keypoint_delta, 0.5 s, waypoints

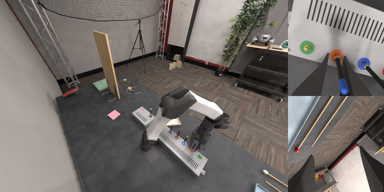R 600 479 -34, 59 67 45, -15 -46 87, 75. L 279 592 248, -18 96 -19, -75 -1 66, 24. Camera 656, 0 64 77, 100 0 0

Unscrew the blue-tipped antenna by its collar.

R500500500500500500500500500 L508498486497500528472500509
